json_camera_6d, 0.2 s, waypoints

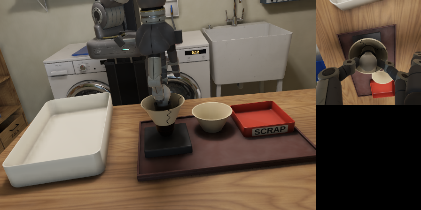R 9 -41 693, 11 90 42, 17 -44 88, 40, tips 0 -33 176, 30 115 165, 0 30 178, -30 115 165. Camera 440, -11 -90 -42
{"arm": {"position": [0.009, -0.041, 0.693], "rotation": [-0.980, 0.024, 0.196, 0.166, -0.436, 0.884], "gripper": 0.040, "thumb": [0.000, -0.033, 0.176], "index": [0.030, 0.115, 0.165], "middle": [0.000, 0.030, 0.178], "ring": [-0.030, 0.115, 0.165]}}

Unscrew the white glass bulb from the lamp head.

{"arm": {"position": [0.009, -0.042, 0.693], "rotation": [-0.994, 0.110, 0.017, -0.031, -0.422, 0.906], "gripper": 0.025, "thumb": [0.000, -0.015, 0.171], "index": [0.030, 0.110, 0.168], "middle": [0.000, 0.003, 0.169], "ring": [-0.030, 0.110, 0.168]}}
